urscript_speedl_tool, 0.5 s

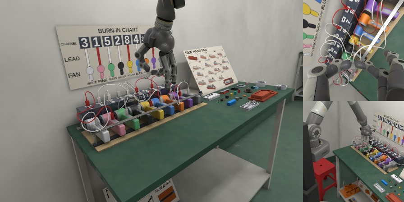R -13 120 701, -31 90 32, 82 42 -39, 8, tips 0 -18 158, 30 95 176, 0 13 161, -30 94 176. Base. Camera 341, -2 33 94, 100 7 0

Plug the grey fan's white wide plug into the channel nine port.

speedl(in_tool([0.162, -0.032, 0.024, 0.18, 0.37, -0.55]), a=5)
rq_move(255)
set_thumb([0.000, 0.000, 0.000])
set_index([0.000, 0.000, 0.000])
set_middle([0.000, 0.000, 0.000])
set_ring([0.000, 0.000, 0.000])
set_base([0.000, 0.000, 0.000])
